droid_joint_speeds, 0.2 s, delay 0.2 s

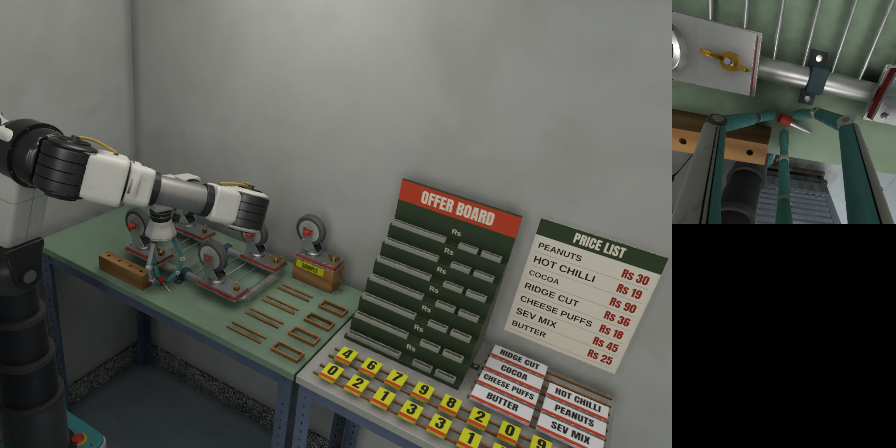R joints 69 39 -95 108 -112 78 0, 393 -82 20, 0 0 -100, -30 -95 0, 30, tips 0 -22 199, 18 11 199, -19 11 200. Torso joints 428. Base. Camera -636 -1120 981, 81 39 -45, 49 -86 13

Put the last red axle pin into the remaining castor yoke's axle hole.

[0.00, -0.01, 0.01, -0.02, 0.02, 0.00, -0.01, 0.83, 0.000, 0.000, 0.000, 0.000, 0.000, 0.000, 0.005, -0.002, -0.001, 0.000, 0.000, 0.000, 0.00]
